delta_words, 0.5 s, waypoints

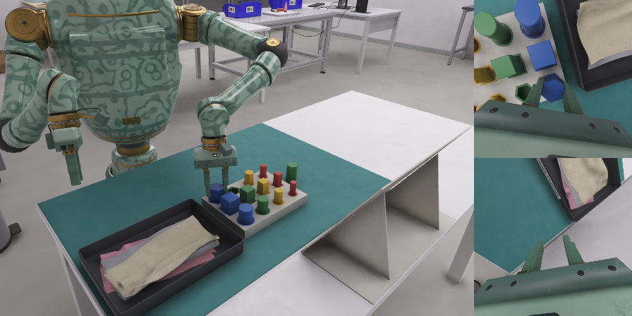R -376 461 714, 12 94 -32, 32 -34 -89, 39. L -50 558 805, 5 96 -26, -98 0 -19, 36. Base. Camera 1367, 1 49 87, 100 -1 0

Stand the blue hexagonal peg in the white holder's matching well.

R right 0 L down 1 away 1 tipaway 0 open 12 B500500500
